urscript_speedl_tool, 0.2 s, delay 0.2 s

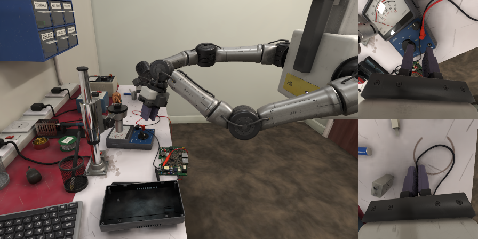R -159 419 1084, -5 90 44, 99 0 11, 6. L -97 348 703, -28 95 -14, 70 30 65, 21. Base. Camera 438, 2 45 89, 100 -5 0

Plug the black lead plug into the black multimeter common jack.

speedl(in_tool([-0.002, 0.001, 0.001, 0.00, 0.00, 0.00]), a=5) # right
rq_move(255) # right
speedl(in_tool([-0.018, 0.137, -0.050, 0.61, 0.13, 0.18]), a=5) # left
rq_move(199) # left
set_base([0.000, 0.000, 0.00])
